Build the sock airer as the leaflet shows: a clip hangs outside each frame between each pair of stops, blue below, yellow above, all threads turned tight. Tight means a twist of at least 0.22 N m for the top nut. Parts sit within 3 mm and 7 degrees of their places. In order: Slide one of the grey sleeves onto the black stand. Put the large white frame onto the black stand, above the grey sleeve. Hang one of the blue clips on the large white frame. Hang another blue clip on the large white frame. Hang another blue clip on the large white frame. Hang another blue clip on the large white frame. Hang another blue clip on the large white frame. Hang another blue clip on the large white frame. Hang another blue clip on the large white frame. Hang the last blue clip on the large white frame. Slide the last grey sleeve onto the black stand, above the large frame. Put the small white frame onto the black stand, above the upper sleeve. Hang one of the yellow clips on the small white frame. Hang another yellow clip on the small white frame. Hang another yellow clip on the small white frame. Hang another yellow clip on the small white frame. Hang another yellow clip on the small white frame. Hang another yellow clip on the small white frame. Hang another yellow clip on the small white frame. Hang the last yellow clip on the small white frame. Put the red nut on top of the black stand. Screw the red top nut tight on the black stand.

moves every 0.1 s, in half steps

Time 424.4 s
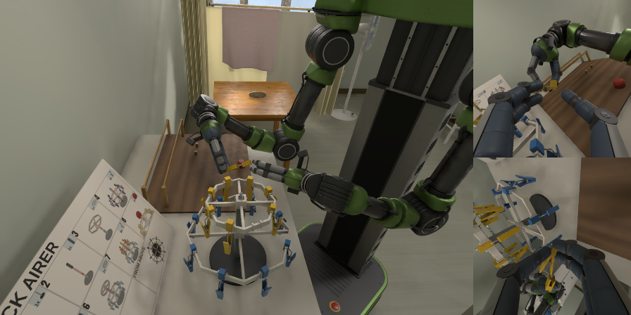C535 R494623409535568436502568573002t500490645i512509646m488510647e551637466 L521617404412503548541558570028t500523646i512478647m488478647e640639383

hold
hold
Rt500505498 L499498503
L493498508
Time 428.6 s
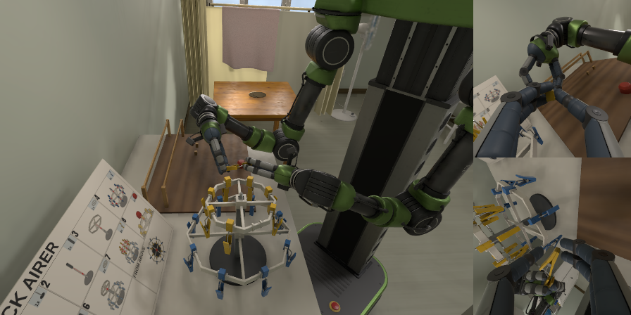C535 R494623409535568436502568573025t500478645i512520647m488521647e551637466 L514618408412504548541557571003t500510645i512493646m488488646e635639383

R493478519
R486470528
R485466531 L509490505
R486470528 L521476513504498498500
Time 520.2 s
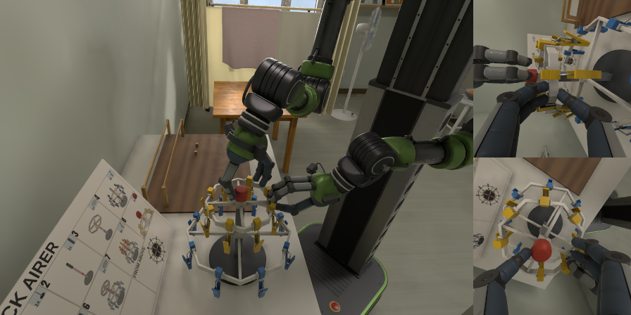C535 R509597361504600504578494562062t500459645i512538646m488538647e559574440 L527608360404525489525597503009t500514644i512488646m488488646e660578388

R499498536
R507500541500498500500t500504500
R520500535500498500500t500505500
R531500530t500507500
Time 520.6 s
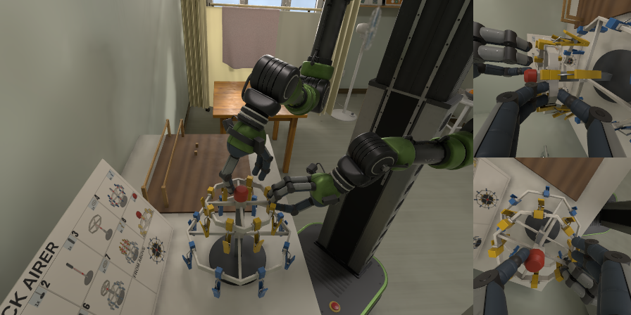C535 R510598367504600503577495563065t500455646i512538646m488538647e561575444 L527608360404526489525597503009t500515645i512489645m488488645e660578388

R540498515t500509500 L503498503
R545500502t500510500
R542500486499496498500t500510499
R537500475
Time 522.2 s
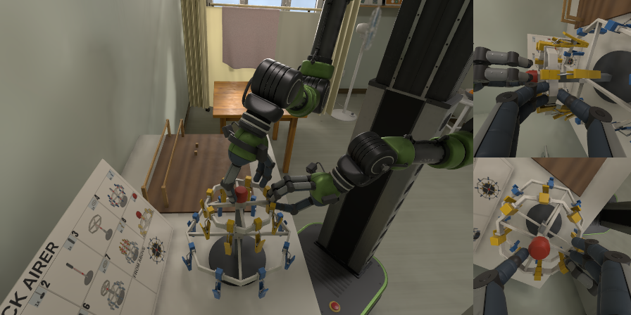C535 R510598360505600504575494566064t500456646i512538646m488535646e559574440 L527608360404525489525597503009t500514644i512488645m488488646e659578388

Rt500506500
Rt500505500
Rt500505500
Li500518492m500514495
Rt500505500
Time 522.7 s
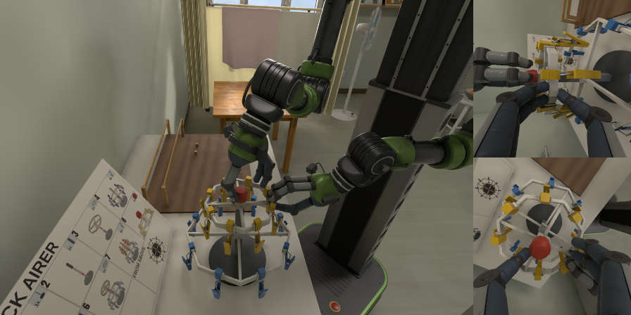C535 R510598360505600504575494566062t500459646i512538646m488537647e559574440 L527608360404525489525597503009t500514644i512488646m488488646e659578388

Rt500505499
hold
Rt500506499
hold
Rt500506500
hold
Rt500507500
hold
hold
Rt500507499
hold
Rt500507499
Rt500507499
hold
hold
Rt500507499
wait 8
Rt500507500
hold
hold
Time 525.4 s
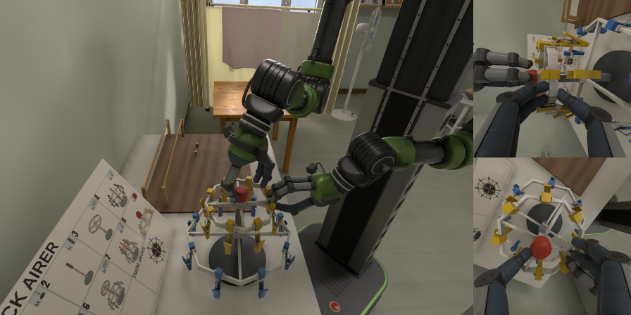C535 R510598359505600504575494566060t500461646i512538646m488537647e559573440 L527608360404525489525597503009t500514644i512488646m488488646e660578388

Rt500508499
hold
hold
hold
hold
Lm500515494
hold
Rt500507499
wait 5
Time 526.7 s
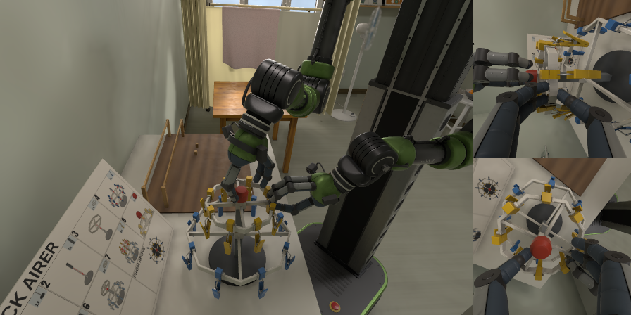C535 R510598359505600504575494566059t500461646i512538646m488537647e559573440 L527608360404525489525597503009t500514644i512488646m488488646e660578388

hold
hold
hold
hold
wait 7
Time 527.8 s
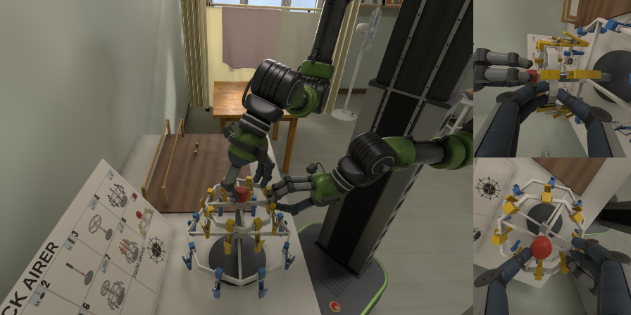C535 R510598359505600504575494566059t500461646i512538646m488537647e559573440 L527608360404525489525597503009t500514644i512488646m488488646e660578388

hold
hold
Rt500506499
hold
hold
hold
Rt500507499
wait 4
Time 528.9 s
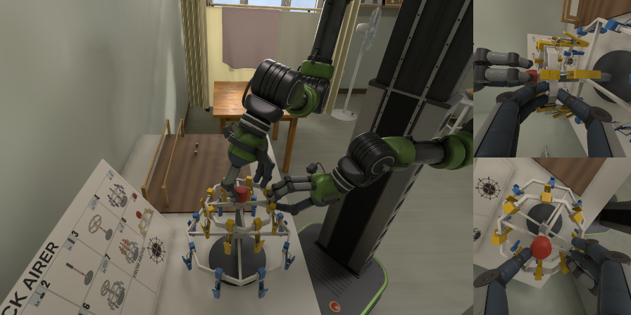C535 R510598359505600504575494566060t500461645i512538646m488537647e559573440 L527608360404525489525597503009t500514644i512488646m488488646e660578388

hold
hold
hold
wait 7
Rt500507500
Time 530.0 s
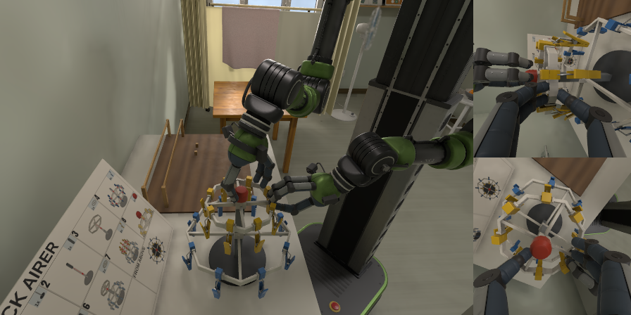C535 R510598359505600504575494566060t500461645i512538646m488537647e559573440 L527608360404525489525597503009t500514644i512488646m488488646e660578388

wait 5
Li500517492m500516493
hold
Rt500508499
hold
hold
hold
hold
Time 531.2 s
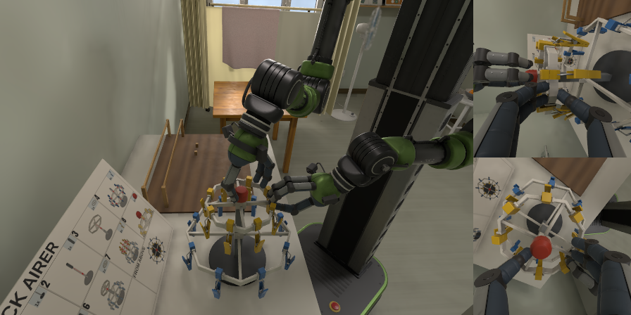C535 R510598359505600504575494566060t500461646i512538646m488537647e559573440 L527608360404525489525597503009t500514644i512488646m488488646e660578388

hold
R503498503
R501498497
R494500492
R491500495t500507499
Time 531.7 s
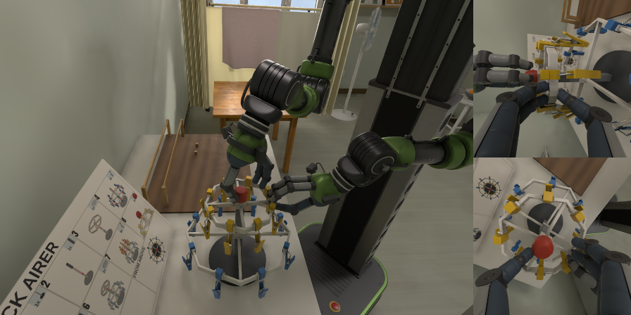C535 R509598359505600504575494566056t500464645i512538646m488537647e558573439 L527608360404525489525597503009t500514644i512488646m488488646e660578388

R490498502498500501500t500505499
R488502503494500505500t500502499
R488504499491498509500t500500499
R491504495491488509500t500498500
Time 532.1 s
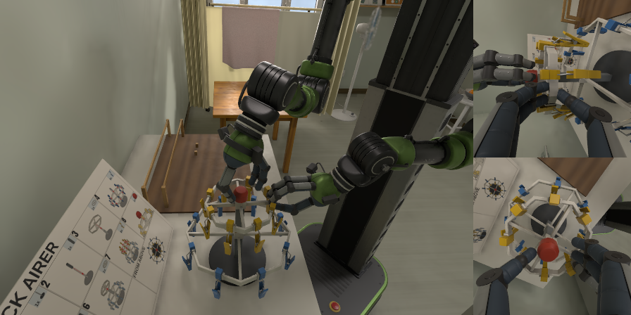C535 R507599358502600501575498567054t500467644i512538646m488538647e558573440 L527608360404525489525597503009t500514644i512488646m488488646e659578388

R497500497494478507500t500495501
R500500500499480503500t500495501
Rt500496501
hold
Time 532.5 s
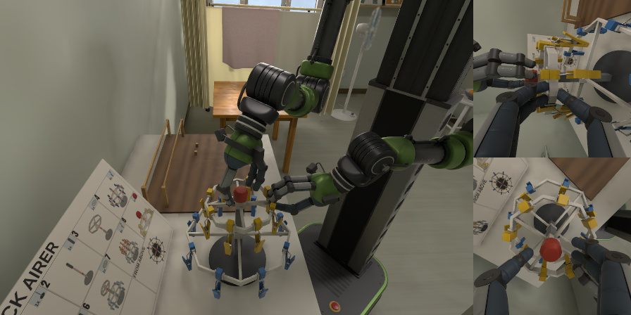C535 R507599358500600500568500574059t500462645i512538646m488538647e559574441 L527608360404525489525597503009t500514644i512488646m488488646e659578388

hold
R501498502
Rt500505500i500495500m500495500
hold
Rt500505500i500495500m500495500
Rt500505500i500495500m500495500
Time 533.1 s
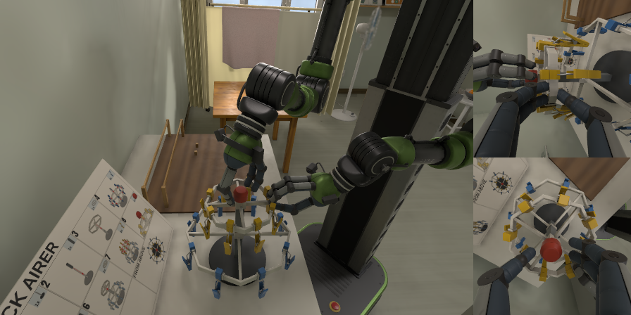C535 R507599358500600500568500574050t500466646i512533646m488533647e559574441 L527608360404525489525597503009t500514644i512488646m488488646e659578388

Rt500505500i500495500m500495500
Rt500505500i500495500m500494500
Rt500506500i500495500m500494500
Rt500506500i500495500m500494500
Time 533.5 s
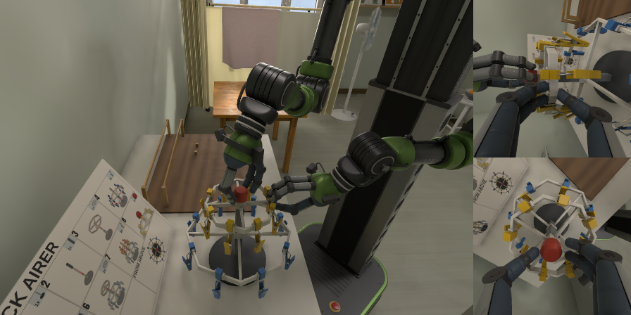C535 R507599358500600500568500574037t500473646i512527646m488526647e559574441 L527608360404525489525597503009t500514644i512488646m488488646e659578388

Rt500506500i500495500m500494500
Rt500506500i500495500m500494500
Rt500501500i500495500m500494500
Ri500495500m500494499
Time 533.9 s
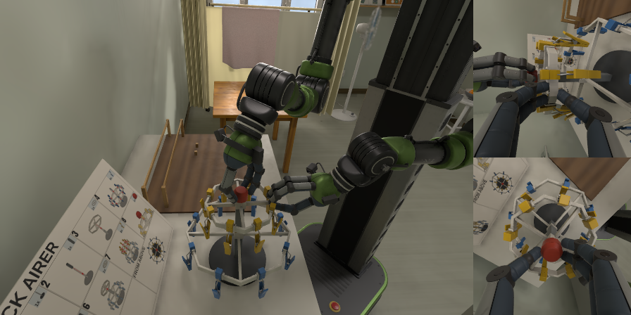C535 R507599358500600500568500574028t500475646i512521646m488519647e559574441 L527608360404525489525597503009t500514644i512488646m488488646e659578388

Ri500495500m500494499
Ri500495500m500499499
Rt500504499i500499500m500498500
Rt500514495i500493497m500492497
Rt500520492i500489495m500486495
Rt500518493
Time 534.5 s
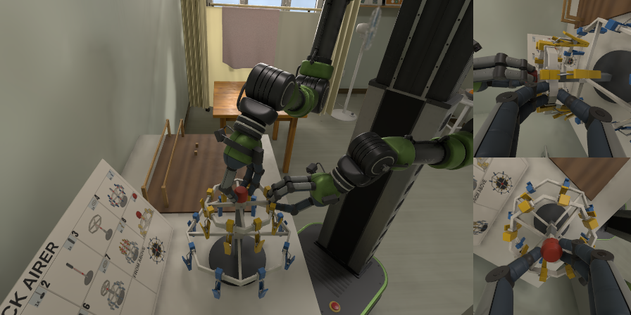C535 R506599358500600500568500574023t500478645i512518646m488517646e559574441 L527608360404525489525597503009t500514644i512488646m488488646e659578388

Rt500518494i500488496m500486495
Rt500517494
hold
Rt500520493i500486495m500484494
Rt500522491i500484494m500483493
Rt500523491m500482493
Ri500484494
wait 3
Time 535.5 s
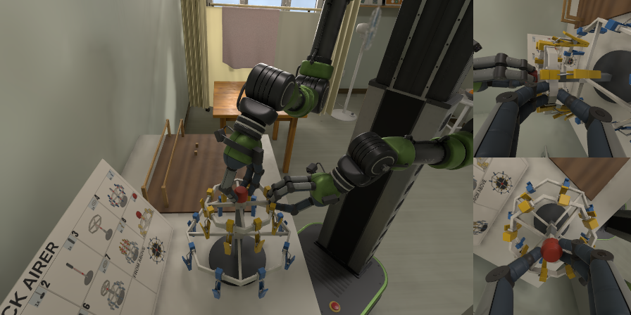C535 R507599358500600500568500574023t500478645i512518646m488517646e559574441 L527608360404525489525597503009t500514644i512488646m488488646e660578388

R503498503498514501500
R503498503500550500500
R503498503500584500500
R503498503500606500500
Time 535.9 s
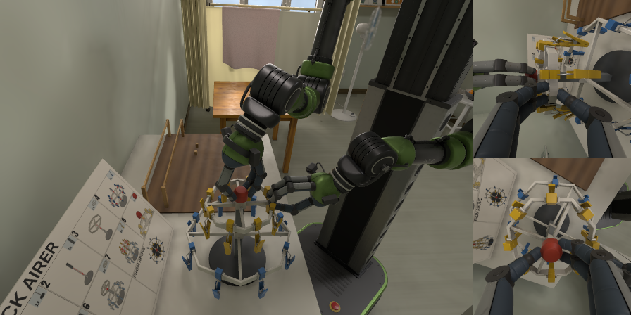C535 R507599358501600500587499549022t500477645i512518646m488517646e559573439 L527608360404525489525597503009t500514644i512488646m488488646e660578388

R503498503501614502500
R503498503501616502500
R503498503501616502500
R503498503501616502500
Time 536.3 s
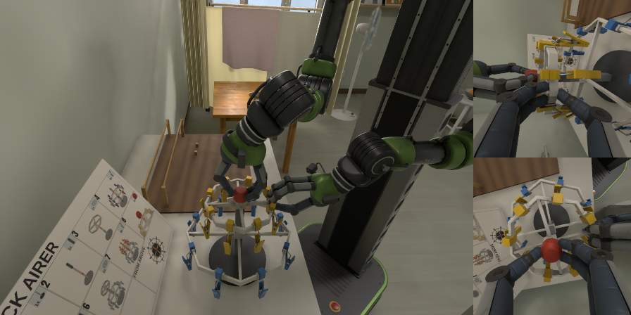C535 R507599357500600499599500483022t500477645i512518646m488517646e558570432 L527608360404525489525597503009t500514644i512488646m488488646e660578388

R503498503501602502500
R503496503503566501500
hold
hold
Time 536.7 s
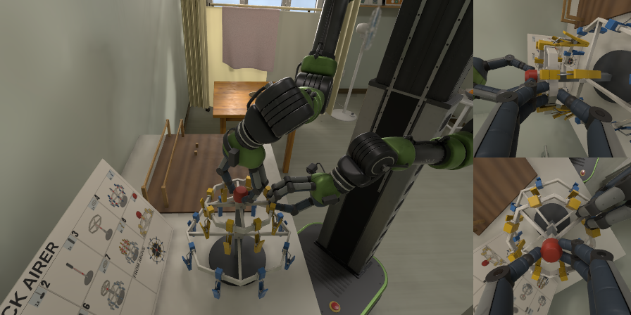C535 R506599357499600500586500448022t500478645i512518646m488517646e556567425 L527608360404525489525597503009t500514644i512488646m488488646e660578388

hold
hold
R504498505500500500500
hold
Li500517493
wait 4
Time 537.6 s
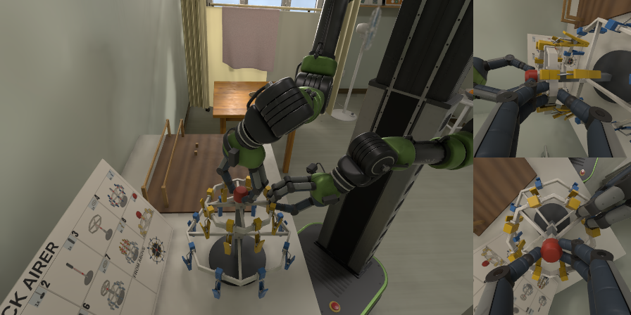C535 R506599357499600500585500448022t500478645i512518646m488517646e555567425 L527608360404525489525597503009t500514644i512488646m488488646e660578388

hold
hold
hold
hold
hold
R502498504500500500500
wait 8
Rt500511496i500492497m500491496
Rt500499500i500499500m500499500
R504496505t500499500i500501500m500501500
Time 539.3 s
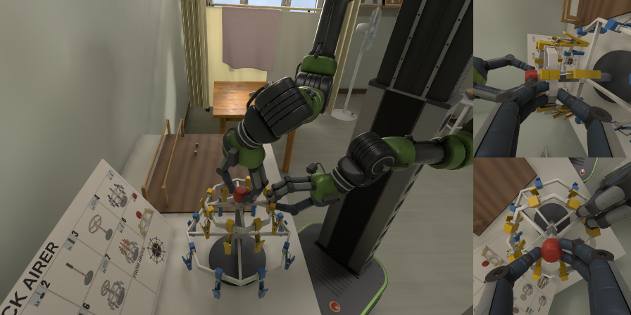C535 R506599357500600499585500448024t500477645i512519646m488518646e555566425 L527608360404525489525597503009t500514644i512488646m488488646e660578388

Rt500498500i500502500m500502500
Rt500497500i500504500m500503500
Rt500497500i500504500m500503500
Rm500503500
